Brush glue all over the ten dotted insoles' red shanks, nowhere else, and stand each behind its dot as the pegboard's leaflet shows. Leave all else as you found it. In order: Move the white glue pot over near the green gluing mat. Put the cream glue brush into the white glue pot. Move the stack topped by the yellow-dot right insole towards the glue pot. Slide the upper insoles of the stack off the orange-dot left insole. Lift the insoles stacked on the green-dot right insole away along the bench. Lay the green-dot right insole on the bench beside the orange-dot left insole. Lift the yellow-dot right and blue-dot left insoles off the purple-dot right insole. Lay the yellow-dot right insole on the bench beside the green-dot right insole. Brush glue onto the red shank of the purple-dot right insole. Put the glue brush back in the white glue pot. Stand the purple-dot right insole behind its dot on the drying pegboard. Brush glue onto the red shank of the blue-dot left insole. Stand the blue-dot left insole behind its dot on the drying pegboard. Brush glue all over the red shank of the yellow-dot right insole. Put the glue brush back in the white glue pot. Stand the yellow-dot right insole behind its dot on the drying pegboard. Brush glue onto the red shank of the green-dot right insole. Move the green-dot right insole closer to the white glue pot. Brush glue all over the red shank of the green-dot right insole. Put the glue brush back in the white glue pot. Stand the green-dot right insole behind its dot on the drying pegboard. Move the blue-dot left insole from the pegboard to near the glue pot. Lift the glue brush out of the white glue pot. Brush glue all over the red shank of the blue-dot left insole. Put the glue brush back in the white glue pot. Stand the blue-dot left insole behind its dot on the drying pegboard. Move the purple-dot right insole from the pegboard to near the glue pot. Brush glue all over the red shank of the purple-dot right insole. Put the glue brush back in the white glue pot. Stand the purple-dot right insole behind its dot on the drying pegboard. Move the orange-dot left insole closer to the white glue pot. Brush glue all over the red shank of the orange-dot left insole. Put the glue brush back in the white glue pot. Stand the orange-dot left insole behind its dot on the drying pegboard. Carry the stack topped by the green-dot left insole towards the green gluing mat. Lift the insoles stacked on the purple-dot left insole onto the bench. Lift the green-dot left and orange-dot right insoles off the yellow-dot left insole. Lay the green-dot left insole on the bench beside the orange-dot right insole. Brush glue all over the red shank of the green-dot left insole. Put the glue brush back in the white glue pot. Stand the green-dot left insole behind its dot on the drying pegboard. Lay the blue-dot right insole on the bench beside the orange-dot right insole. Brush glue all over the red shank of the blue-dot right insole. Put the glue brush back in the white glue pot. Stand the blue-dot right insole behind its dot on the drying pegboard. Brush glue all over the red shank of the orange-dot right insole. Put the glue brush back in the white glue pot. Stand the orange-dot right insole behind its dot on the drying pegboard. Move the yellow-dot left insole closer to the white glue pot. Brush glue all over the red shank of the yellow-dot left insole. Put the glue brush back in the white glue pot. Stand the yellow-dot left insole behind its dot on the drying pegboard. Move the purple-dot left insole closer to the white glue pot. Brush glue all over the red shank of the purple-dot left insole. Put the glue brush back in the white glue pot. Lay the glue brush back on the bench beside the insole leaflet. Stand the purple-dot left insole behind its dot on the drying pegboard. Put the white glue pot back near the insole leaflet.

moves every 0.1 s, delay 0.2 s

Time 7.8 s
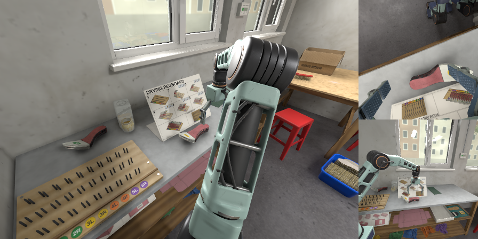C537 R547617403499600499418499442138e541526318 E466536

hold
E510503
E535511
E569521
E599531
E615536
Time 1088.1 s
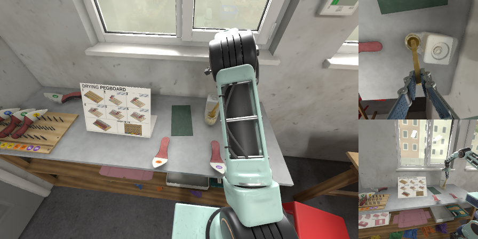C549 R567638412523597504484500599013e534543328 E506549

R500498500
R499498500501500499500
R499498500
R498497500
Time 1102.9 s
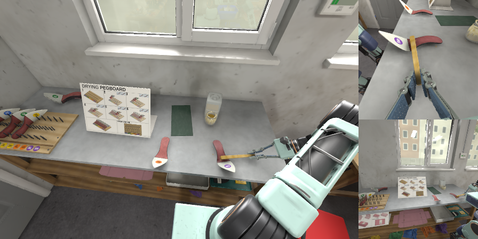C549 R606688347422563505487476596013e612578310 E506549

R493502499
R504501500
R513501502500500499500
R519500503
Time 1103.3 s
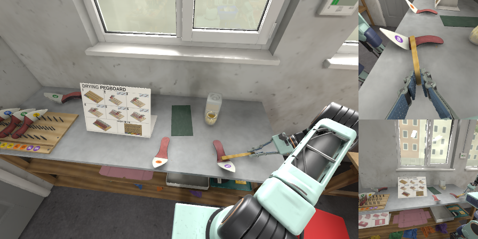C549 R605688349423563500481476595013e611580313 E506549

R521500503
R513500502
R496498499
R482497498
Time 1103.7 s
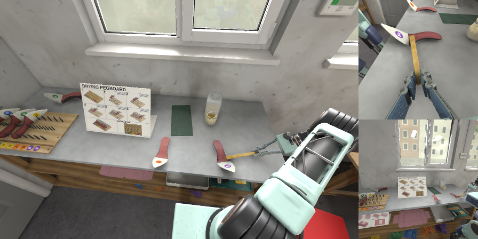C549 R612688350423564500480476595013e612585311 E506549

R477499497
R482501497500500500500
R493502498500500499500
R504501500
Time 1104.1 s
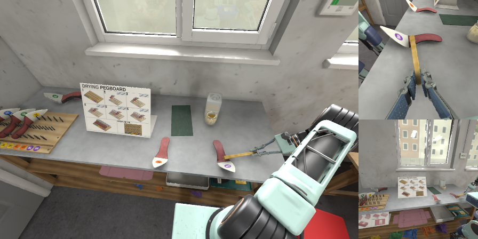C549 R607687349423564501481476595013e611580312 E506549

R513501502
R519500503
R521500503500501499500
R513500502
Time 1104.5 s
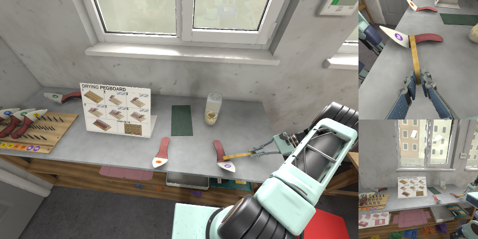C549 R608688349424565501480476595013e611580312 E506549

R495498500
R482497498
R477498497
R482501497
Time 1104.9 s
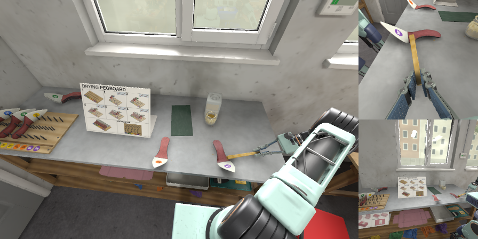C549 R612688350424565501481476595013e612582311 E506549

R493502498
R504502500500500500500
R513501502
R519500503
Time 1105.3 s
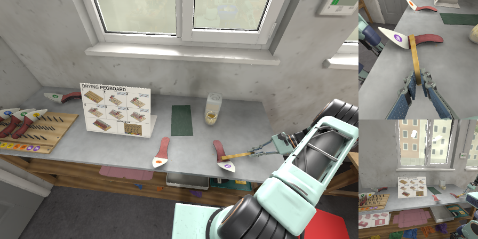C549 R605688349425566501481476595013e610577312 E506549

R522500503501500499500
R514500502
R496498500
R481497498
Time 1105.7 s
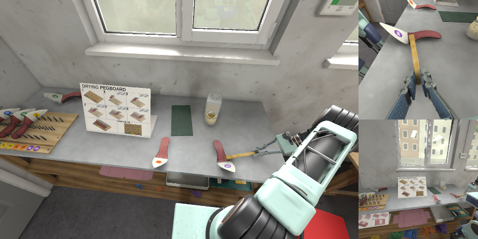C549 R612688350425566502481476595013e612582311 E506549

R477498497
R482501497
R493502498
R504502500500500499500
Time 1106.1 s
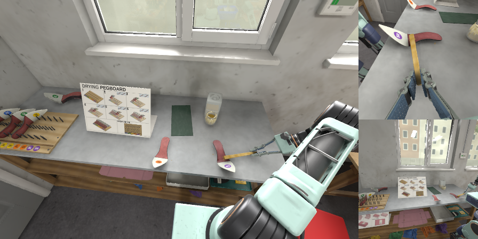C549 R607687349425567502481475595013e610577312 E506549

R513501502
R519500503
R521500503
R513500502
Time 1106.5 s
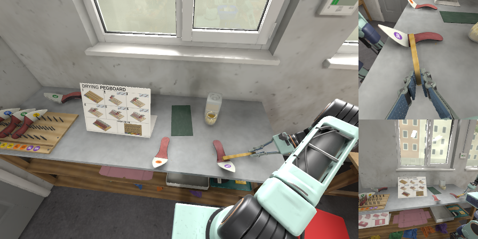C549 R608688349426567502480476595013e610577312 E506549

R496498500
R482497498
R477498496e490480506
R482501497
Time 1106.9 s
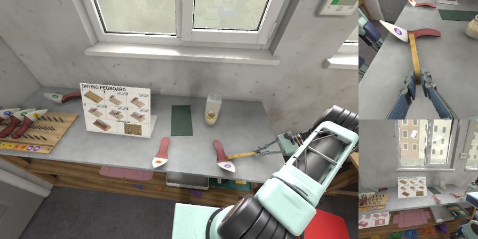C549 R612688350426567502481476595013e611580311 E506549

R492502499500500499500
R504502501
R514501502
R519500503
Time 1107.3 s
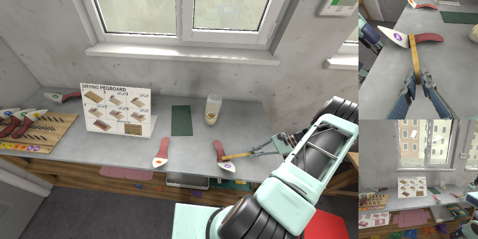C549 R605688349427568502481476595013e609574313 E506549

R521500503500501499500
R513499502
R496498499
R482497497
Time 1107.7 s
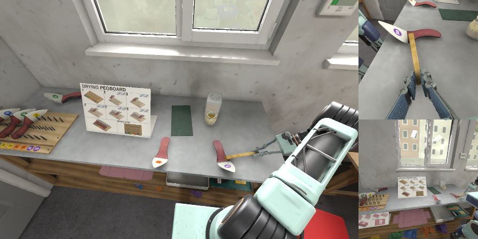C549 R612688350427568503481476595013e611579312 E506549

R477499496
R482501497
R492502499
R503502501500500500500
